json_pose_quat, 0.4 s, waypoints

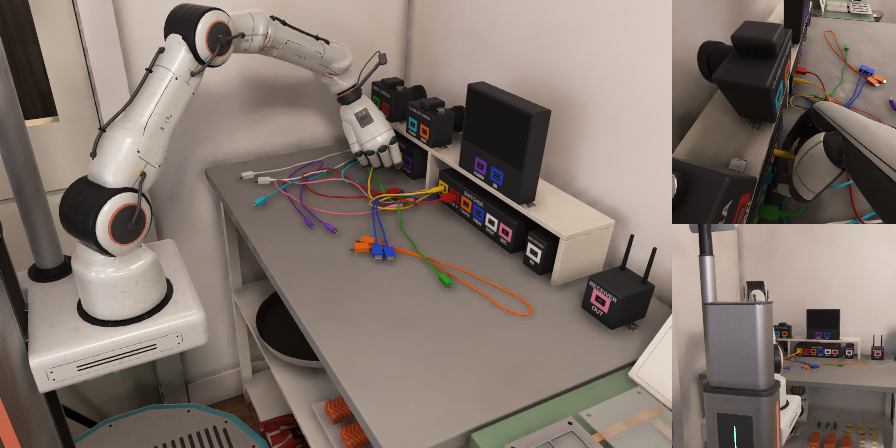R 763 241 893, 50 25 -83, -7 -94 -33, 8, tips 24 46 155, 25 88 157, 9 62 105, -14 58 92, -30 56 85. Base. Camera 55 -946 1504, 36 78 -51, 91 -42 -1
{"arm": {"position": [0.763, 0.241, 0.893], "rotation": [0.152, -0.954, 0.075, -0.248], "gripper": 0.008, "thumb": [0.024, 0.046, 0.155], "index": [0.025, 0.088, 0.157], "middle": [0.009, 0.062, 0.105], "ring": [-0.014, 0.058, 0.092], "little": [-0.030, 0.056, 0.085]}, "base": [0.000, 0.000, 0.000]}

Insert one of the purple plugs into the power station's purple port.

{"arm": {"position": [0.714, 0.230, 0.934], "rotation": [0.117, -0.947, 0.162, -0.251], "gripper": 0.007, "index": [0.024, 0.087, 0.157], "middle": [0.009, 0.063, 0.105], "ring": [-0.014, 0.058, 0.093], "little": [-0.030, 0.056, 0.084]}}
